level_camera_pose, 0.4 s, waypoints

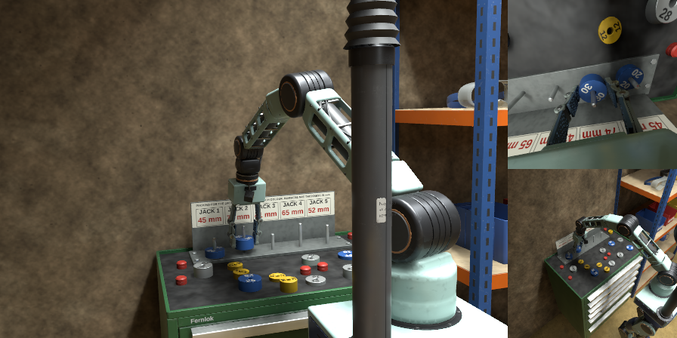R -41 386 1354, -8 98 19, -94 -1 -35, 57. Base. Camera 440, 0 13 99, 100 3 0
R490596589492598519406499465057 B500500500

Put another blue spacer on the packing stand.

R490600588492598519406499465070
